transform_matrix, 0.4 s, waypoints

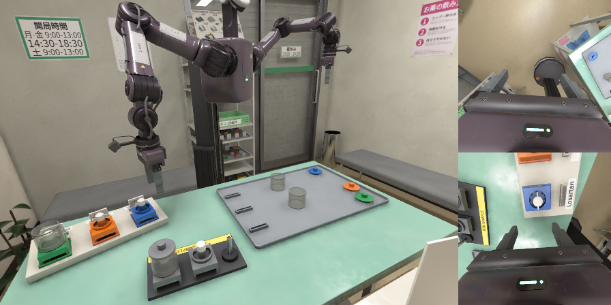R 10 -591 133, 0 0 -100, -85 52 0, 72. L 482 284 376, 0 0 -100, 0 -100 0, 110. Base. Camera 465 -1060 452, -37 86 -35, 93 38 -5
right matrix: -0.519 -0.855 0.000 0.010 -0.855 0.519 -0.002 -0.591 0.001 -0.001 -1.000 0.133; gripper: 0.072
left matrix: 1.000 0.000 -0.001 0.482 0.000 -1.000 0.002 0.284 -0.001 -0.002 -1.000 0.376; gripper: 0.110
base: 0.000 0.000 0.000

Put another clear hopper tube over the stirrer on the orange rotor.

right matrix: -0.519 -0.855 0.001 0.082 -0.855 0.519 0.001 -0.521 -0.001 0.000 -1.000 0.122
left matrix: 1.000 0.000 -0.001 0.483 0.000 -1.000 0.001 0.285 -0.001 -0.001 -1.000 0.376
